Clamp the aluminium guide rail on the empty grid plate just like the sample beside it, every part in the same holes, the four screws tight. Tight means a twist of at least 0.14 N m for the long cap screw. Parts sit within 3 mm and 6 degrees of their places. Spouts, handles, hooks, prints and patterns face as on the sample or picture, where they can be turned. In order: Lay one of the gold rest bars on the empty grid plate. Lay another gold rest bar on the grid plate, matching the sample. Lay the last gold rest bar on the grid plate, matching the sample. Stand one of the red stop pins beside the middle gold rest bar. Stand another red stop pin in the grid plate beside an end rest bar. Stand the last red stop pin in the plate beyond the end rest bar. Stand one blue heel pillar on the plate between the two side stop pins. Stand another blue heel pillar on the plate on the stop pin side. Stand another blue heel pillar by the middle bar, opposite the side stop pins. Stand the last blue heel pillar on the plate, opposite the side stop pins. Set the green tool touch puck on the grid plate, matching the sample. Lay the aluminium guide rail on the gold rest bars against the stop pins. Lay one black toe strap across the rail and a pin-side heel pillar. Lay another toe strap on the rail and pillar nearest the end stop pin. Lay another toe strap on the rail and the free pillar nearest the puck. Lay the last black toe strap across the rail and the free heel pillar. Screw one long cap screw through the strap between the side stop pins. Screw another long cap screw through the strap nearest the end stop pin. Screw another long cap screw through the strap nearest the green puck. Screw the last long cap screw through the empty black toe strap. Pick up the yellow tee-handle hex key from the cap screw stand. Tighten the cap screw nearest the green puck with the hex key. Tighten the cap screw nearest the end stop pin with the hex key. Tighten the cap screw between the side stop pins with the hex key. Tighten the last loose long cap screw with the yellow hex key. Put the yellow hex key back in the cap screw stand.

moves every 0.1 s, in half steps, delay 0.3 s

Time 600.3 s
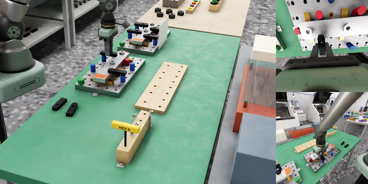C529 R473660625500600500468500405023e415533610

R500502500500500500514
hold
hold
hold
R500490500
R500472500
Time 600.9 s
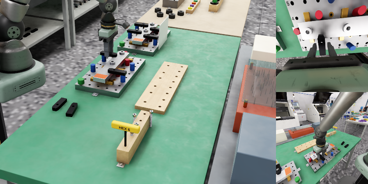C529 R473660625500600500468500405037e415533610

R494466485500508500500
R485472460500520500500
R474484434500532500500
R463500409500544500500
R456510396500552502508
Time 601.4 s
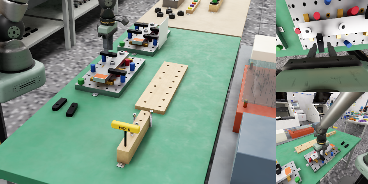C529 R472654620500600500461500408037e410530607

R455512392500554502500
R453512387500554500500
R453512387498556500500
R451512387498556500500
R449512387500554500500
